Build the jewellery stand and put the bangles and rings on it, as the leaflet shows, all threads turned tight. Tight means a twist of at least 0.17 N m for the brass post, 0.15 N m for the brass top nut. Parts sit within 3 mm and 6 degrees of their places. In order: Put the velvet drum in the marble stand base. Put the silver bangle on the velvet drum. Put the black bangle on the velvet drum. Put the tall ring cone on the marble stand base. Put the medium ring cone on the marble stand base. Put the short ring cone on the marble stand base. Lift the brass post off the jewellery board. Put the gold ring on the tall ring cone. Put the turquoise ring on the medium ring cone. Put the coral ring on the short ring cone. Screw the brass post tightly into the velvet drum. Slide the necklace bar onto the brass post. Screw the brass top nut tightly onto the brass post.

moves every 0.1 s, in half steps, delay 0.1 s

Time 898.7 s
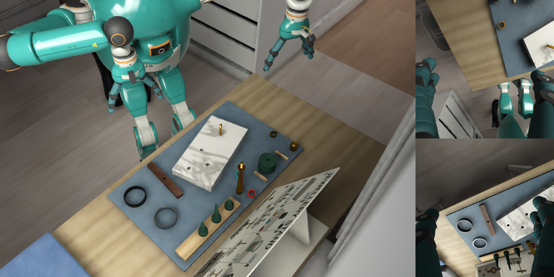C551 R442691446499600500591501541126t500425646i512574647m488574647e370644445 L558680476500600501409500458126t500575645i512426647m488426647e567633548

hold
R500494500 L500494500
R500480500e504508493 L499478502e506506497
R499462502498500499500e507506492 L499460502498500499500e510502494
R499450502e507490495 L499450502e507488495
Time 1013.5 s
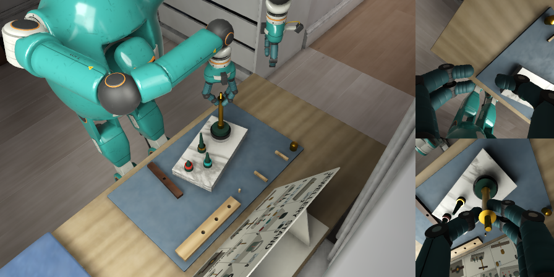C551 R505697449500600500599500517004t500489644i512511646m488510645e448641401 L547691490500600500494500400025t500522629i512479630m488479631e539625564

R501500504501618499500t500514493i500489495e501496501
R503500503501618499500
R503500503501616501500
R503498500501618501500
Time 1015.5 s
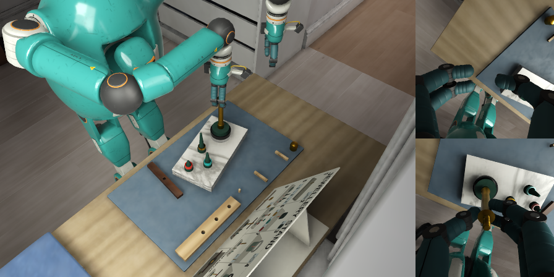C551 R505697450500600500497500400011t500485645i512514646m488513645e449641402 L547692490500600500494500400025t500522629i512479630m488479631e539625564

R497500500500386500500t500499500
R497500500500384500500t500498501i500501500m500502501
R499500499500384500500t500498501m500502501e500494497
R500500497499384501500t500498501i500501501m500502501
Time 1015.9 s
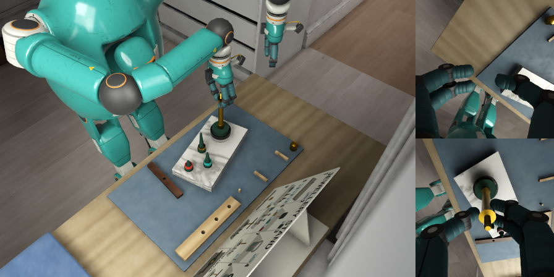C551 R505697450501600500567500425014t500484645i512515646m488515646e449641401 L547692490500600500494500400025t500522629i512479630m488479631e539625564

R500500497497384500500
R501498499500384500500m500502500
R500500497500384500500t500499500i500501500
R500500497500386500500m500501500e499496499
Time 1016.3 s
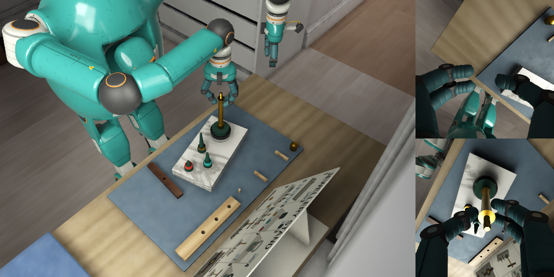C551 R505697450500600500599500514017t500482645i512516647m488517646e449641401 L547691490500600500494500400025t500522629i512479630m488479631e539625564

R501500499500384500500
R503500500500384500500
R503500500500384500500
R501500499499384499500
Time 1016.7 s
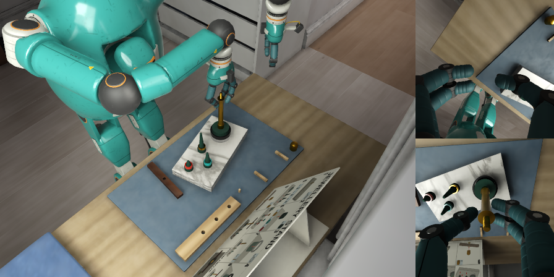C551 R505697449500600501562500578018t500482645i512517647m488517646e449641401 L547692490500600500494500400025t500522629i512479630m488479631e539625564

R501500499499384499500e501494501
R503500500499384501500
R503500500499394501500
R501500501500432500500
